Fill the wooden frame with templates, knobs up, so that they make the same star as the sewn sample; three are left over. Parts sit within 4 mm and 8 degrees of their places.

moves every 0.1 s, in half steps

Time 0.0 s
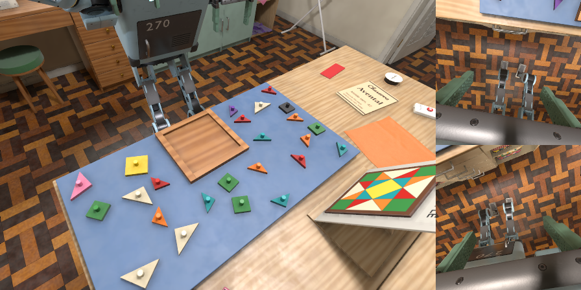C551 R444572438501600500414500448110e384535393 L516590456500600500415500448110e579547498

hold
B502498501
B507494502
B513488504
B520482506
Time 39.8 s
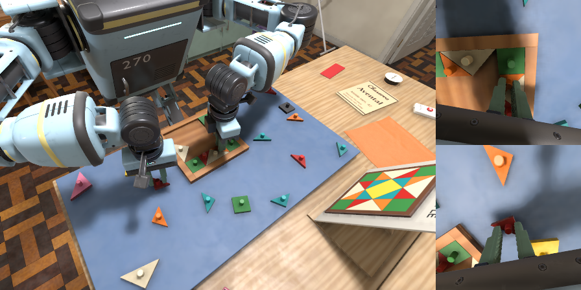C551 R469631329501600500404501470022e393575313 L510632359500600501537501407010e557569418

hold
R500500500500500500478 L500502500500500500511
hold
hold
hold
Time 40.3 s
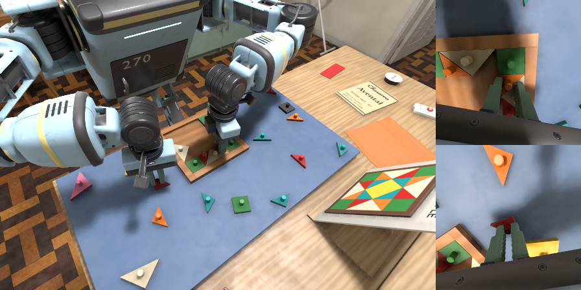C551 R469631329501600500404501470011e393575313 L510632359500600501537501407021e557569418

R500498500 L500496500
R502486500e504486500 L500476500
R502472502 L504456500
R504468504 L520466501500504500500
R508470508 L544486502500510500500
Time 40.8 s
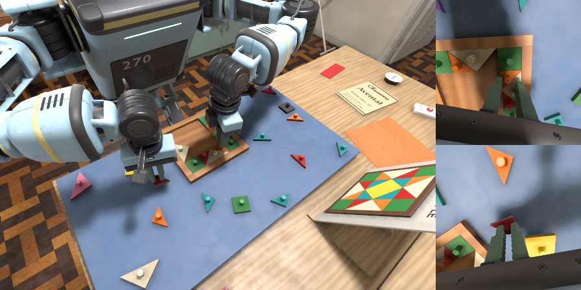C551 R469626329501600500404501470011e394571313 L511626359500600501535501407021e558566419

R515474513500498500500 L572498503500512500500
R521476519500496500500 L590498505500514500500
R527482525500496500500 L598498506500514500500e532494547
R533488531500496500500 L600498504500512500500e528496543
R537492535500496500500 L600498504500514500500
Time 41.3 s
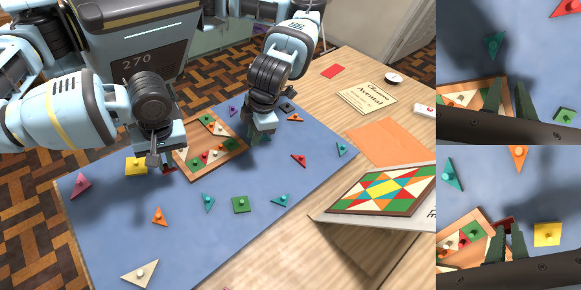C551 R475621335501600500405501467011e401569314 L535625360500600501524501403021e566566430

R542496540500496500500 L600500504500514500500
R554496550500494500500 L600498504500514500500
R564498562500492500500e585492519 L598502504500514498500
R570500565500492500500e589490525 L598502504498512498500
R571502567500492500500 L600502504498512500500
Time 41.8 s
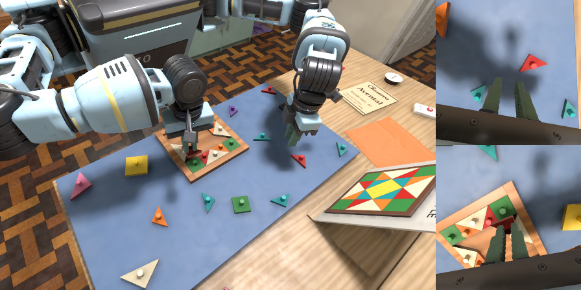C551 R490620350500600500408500462011e421567318 L562625362500600501511501401021e570568438

R571504567500492498500 L600502504500514500500
R569506565500492498500 L600502504500514498500
R560506556500492498500 L600502504500514498500
R548506546500494500500 L596502504500514500500
R535506533500494500500 L586502503500514500500
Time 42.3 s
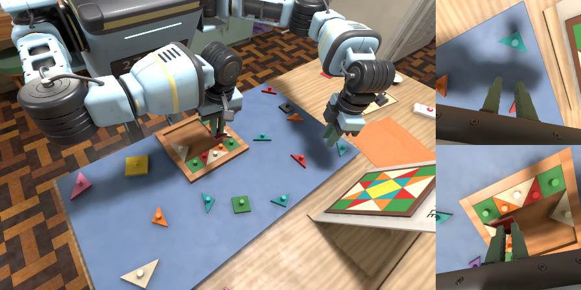C551 R507621366500600500410500456011e441568327 L589626363500600501498501400021e570569437

R521506521 L572504503500514498500
R510504510500498498500 L554504502500512498500
L536502501500508498500
L518500499500504498500
hold
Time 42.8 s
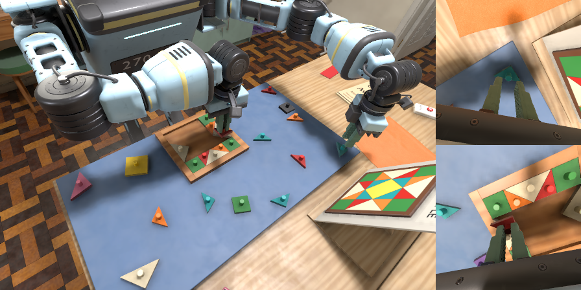C551 R510622369501600500411501454011e444569329 L602626364500600502489502401021e568570432

hold
hold
R496516500502498500500 L500506500
R494530500 L500514500
R496532500 L500520500
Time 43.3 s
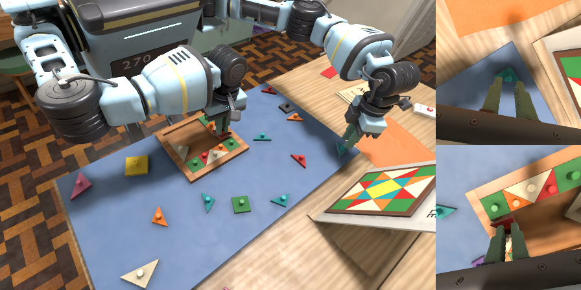C551 R510625369501600501412501453011e443571329 L602628364501600502489502401021e568571432

R500524500 L502522502
R504516502 L502524502
R506510502 L500522500
R504506500 L500514500
L500508500
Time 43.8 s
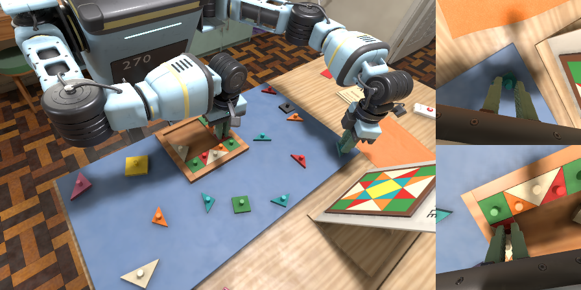C551 R510630369501600501412501453011e444573329 L602633364501600502489502401021e568574432

hold
hold
R500502500500500502511 L500500500500500500478
hold
hold
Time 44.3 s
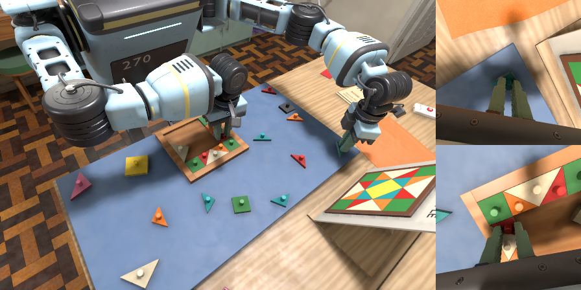C551 R510630369500600501412500453022e444573329 L602634364501600502489502401011e568574432

hold
R500496500 L500498500
R500476500 L498478500
R502458496 L492456500
R505464478500498498500 L474450501
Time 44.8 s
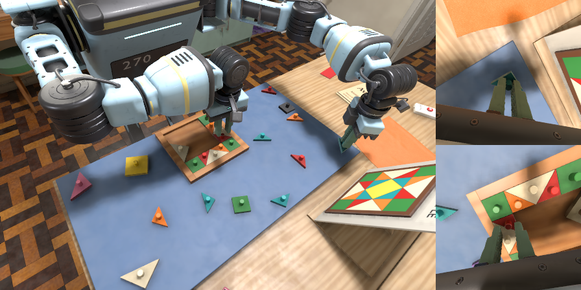C551 R511624368500600501412501453022e444571329 L601627364501600502489502401010e568572433

R510484454500494500500 L452460500
R517496423500494500500 L426474501e513478534
R522498403500492500500 L404486502
R524498393500492500500 L396494502
R526500393500492500500 L392498502500502502500
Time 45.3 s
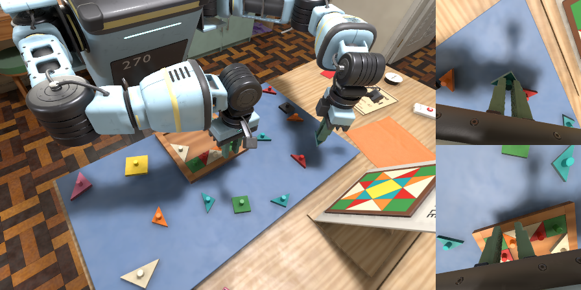C551 R516623345500600501415501447022e441570327 L578622364501600501489501401010e571567440

R526500393498492500500 L392498502
R524502395498492500500 L394498502
R520502405498492500500 L392500500
R517504417498492498500 L392500500
R514504441498492498500 L394502502e487490474
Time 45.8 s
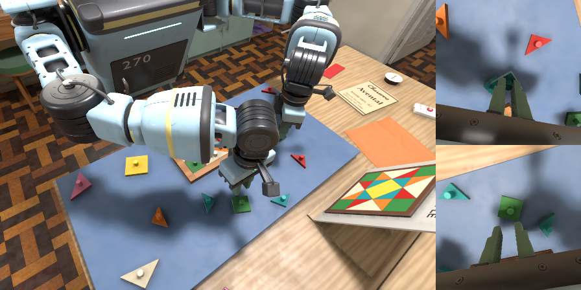C551 R521624320500600501419501441022e445571330 L549622364501600501489501401010e571566438

R511504462 L394502502
R507502484498498500500 L394502502
L394504502
R500500500 L394504500
L396506500
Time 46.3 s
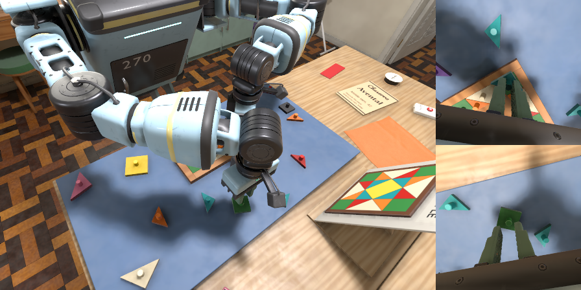C551 R522624316500600500420500440022e447571332 L520623364501600501488501401010e565565428

L408506501
L426506501500502500500
L450504500
L468504501
L484502501
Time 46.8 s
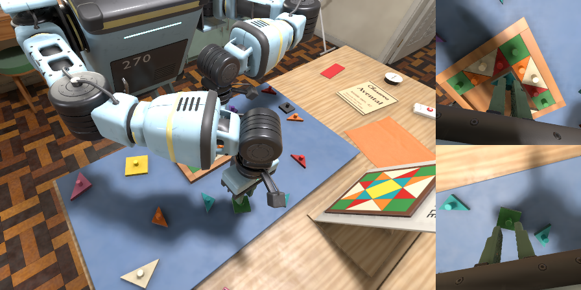C551 R522624316500600500420500440022e447571332 L505624365501600501488501401010e558565419

hold
hold
hold
R500506500 L502516500
R500514500 L502532500
R500522500 L500534500
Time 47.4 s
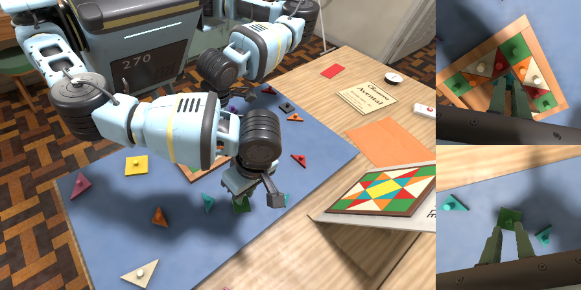C551 R522625316500600500420500440022e447572332 L505628365501600501488501401010e558567419

R500524500 L500524500
R500524500 L504516500
R500522500 L506510500
R500516500 L504506500
R500508500
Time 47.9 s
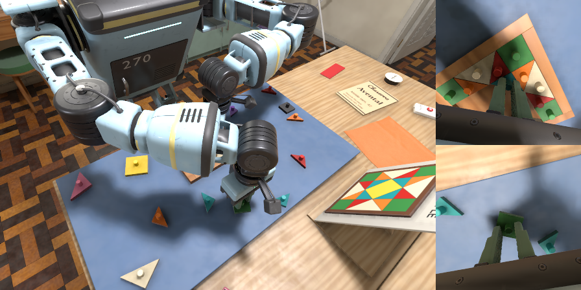C551 R522631316500600500420500440022e447575332 L506632364501600501488501401010e559570419

L500502500500498500500
Le500494500
hold
R500500500500500500478 L500500500500500500511
hold
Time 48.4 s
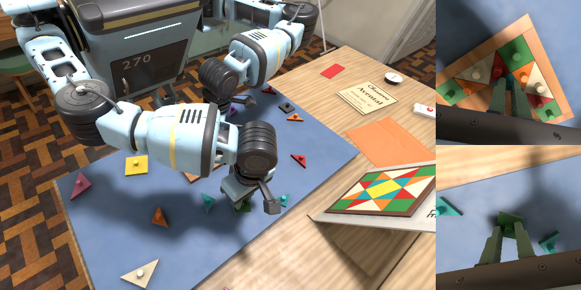C551 R522632316500600500420500440019e447575331 L506632364501600500488500401013e559569419

hold
hold
R500498500 L500496500
R500484500 L500476500
R498470502 L504458502
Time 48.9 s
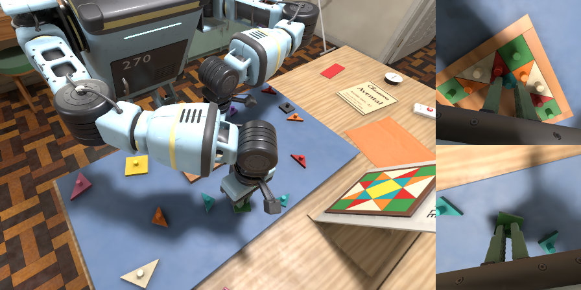C551 R522630316500600500420500440011e447574331 L506630364501600500488501401021e559568419

R492464506500498500500 L520464509500494500500
R486468513500496500500 L541484518500488500500
R483470519502492500500 L567496532500484500500
R477476527502490500500 L586498539500482500500
R458482546500488502500 L594498545500482500500e545496578
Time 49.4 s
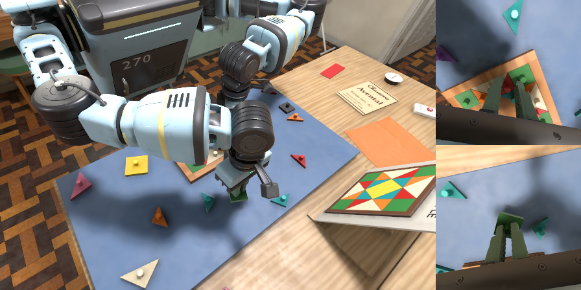C551 R518622320501600501424501435011e441570328 L519625371501600500500500400021e567566431

R438490566500484502500e441486464 L594500545502482500500e539496583
R429494575502482500500 L594500545502482500500e535498581
R427498575502484500500 L592500543500482500500
R427500575502484502500 L596500542500482500500
R429502577502482502500 L596502544500482500500
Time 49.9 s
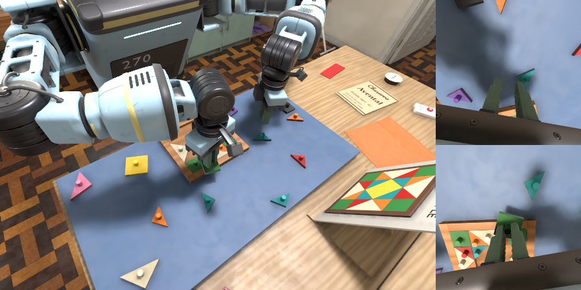C551 R500620339501600500434500425011e426568319 L545625383500600501516501401021e576566453

R431502577502482502500 L594502545500482498500
R429502577502482502500 L592502543502482498500
R429504575502482502500 L581504537502482500500
R431506573500482502500e478498493 L569504531500482500500e504500546
R438508564500482502500e486496497 L553504524500484498500e503496532
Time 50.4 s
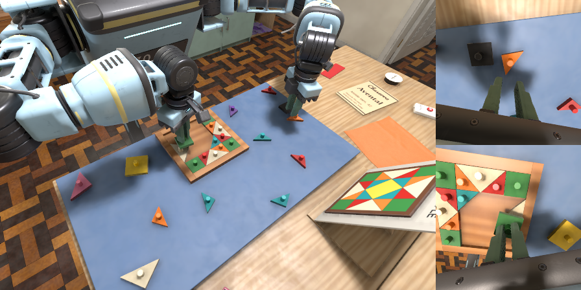C551 R481621359501600500448500415011e417568316 L567626394500600501533501406021e578568470

R450506554502484500500 L535502517500488498500
R465506539502486500500 L516502507
R477504523500490502500 L504500502500498500500
R488504510500494502500 L500500500
hold
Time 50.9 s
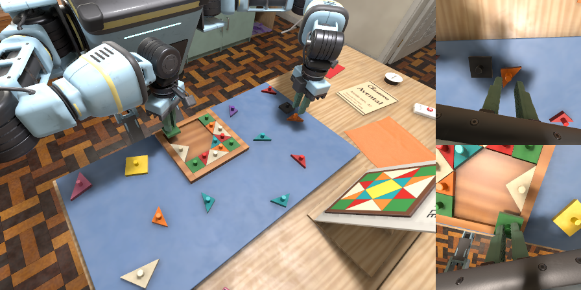C551 R472622368500600500458500409011e416569316 L572626396500600501538501408021e578568472

hold
hold
R502516502 L500506500
R504530502500498498500 L500514500
R504532502 L502520500
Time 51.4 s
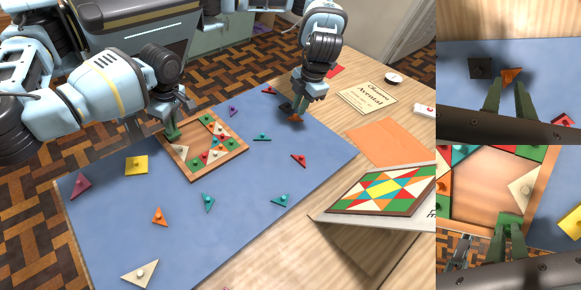C551 R473626369501600500459500409011e416571316 L572628396500600501538501408021e578569472

R500524500 L502522500500498500500
R496516500 L500524500
R494510498 L498522500
L500514500
R500504500 L500508500
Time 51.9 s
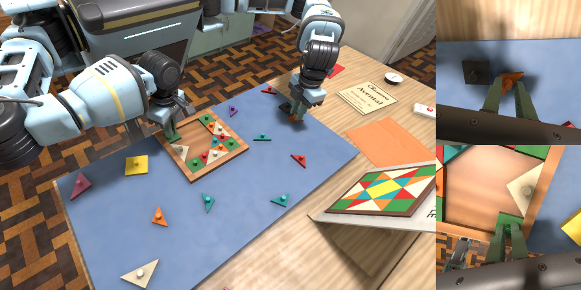C551 R472630368501600500459500409011e416573316 L572633396500600501539501408021e578571472

R500502500
hold
hold
R500500500500500500511 L500500500500500502478
hold
hold
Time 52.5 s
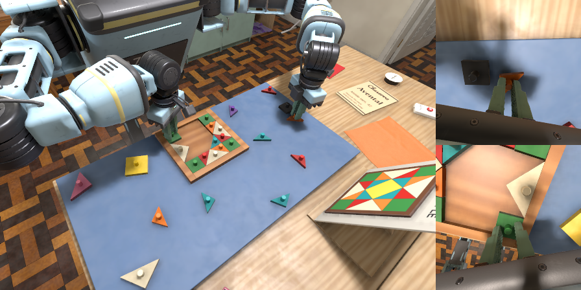C551 R472630368501600500459500409022e416573316 L572634396500600501539501408011e578571472

hold
R500488500 L500488500
R500464500 L498464498
R500460490500502500500 L488452494500508498500
R499478470500508500500 L473454487500520498500
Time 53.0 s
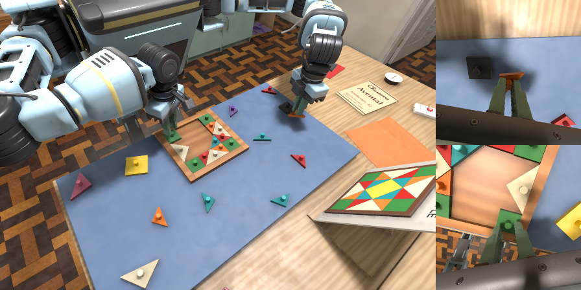C551 R472624368501600500458500409022e415570316 L571627396500600501537501407010e578569472

R498494442500514500500 L457470478500530500500
R497498416500518500500e446494490 L441484466500536500500e494486458
R496498402500520500500 L429492463502538500500e494488446
R496496400500520500500 L424496461500538500500e492492442
R496498400500518502500 L424498461500538502500e490494442
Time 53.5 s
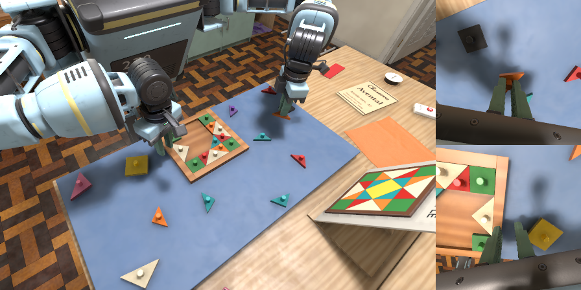C551 R472623346501600500444501417022e401570314 L555623387501600501505501400010e577566460

R496500400500518500500 L427498463500538502500
R496500400498520500500 L426498461500538500500
R496502400498520500500 L424498461500538500500
R498500400498518500500 L427498463500538500500
R496500400500518500500 L427500463500538502500
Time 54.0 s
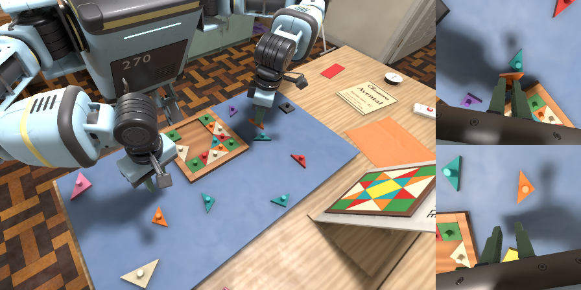C551 R471623319500600500430500428022e394571313 L535622377501600501470502405010e572565443

R496500400500518500500 L424502461498538502500
R496502398498520500500 L424502461498538500500e466492435
R498502400498520500500 L426500461500538500500
R498502402498518500500 L427500463500540500500
R499502408498518500500 L427504463500538500500
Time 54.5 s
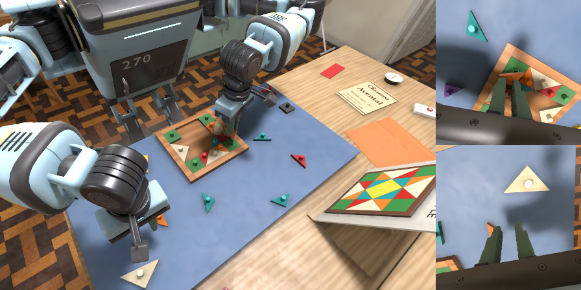C551 R470623292500600501419500442022e396571313 L515622366501600501438501422010e563564425

R499502416498520500500 L426504461498538500500
R498502434498518498500 L426504461498538502500
R498502456498514498500 L427504463500538502500
R501502474500508500500 L431504465500538500500
R502502490500504500500 L443504470500538500500
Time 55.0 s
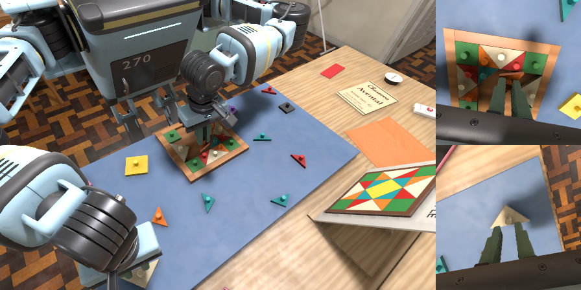C551 R469624276501600501411501454022e402572314 L495623355501600501414501449010e549566410

L457504478498534500500
L469504485498528500500
L484502491500518500500
L494502496
hold
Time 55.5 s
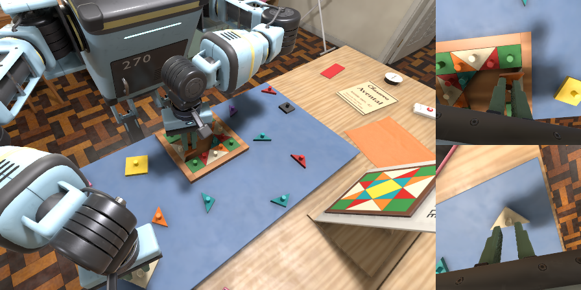C551 R469624276501600500411501454022e402572314 L488624352501600501405501469010e543567405

hold
hold
R500506500 L502514502
R500512500 L502530502
R500520500 L502532502
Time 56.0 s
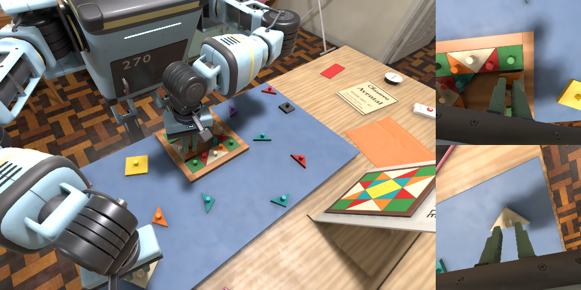C551 R469626276501600500411501454022e402573314 L489628352501600501405501468010e543569405

R500522500e500502500 L500524500
R500522502 L500516496
R500520502 L498510496
R500516500 L498506498
R500510498 L500504498
